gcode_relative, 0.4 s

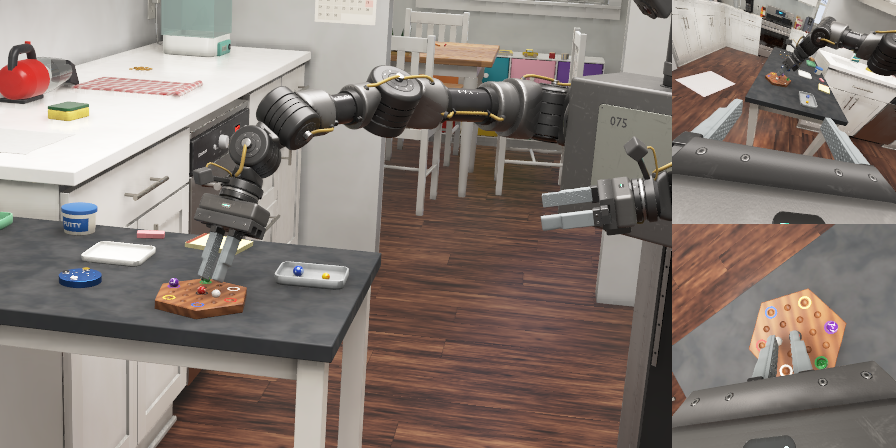R 823 -334 872, 49 12 -86, 24 -97 0, 18. L 507 75 1020, 57 -79 -22, -80 -60 4, 110. Camera 1852 1031 1426, -66 -70 -26, -73 68 5

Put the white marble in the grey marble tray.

T1 G91 G1 X-5.5 Y7.9 Z0.9
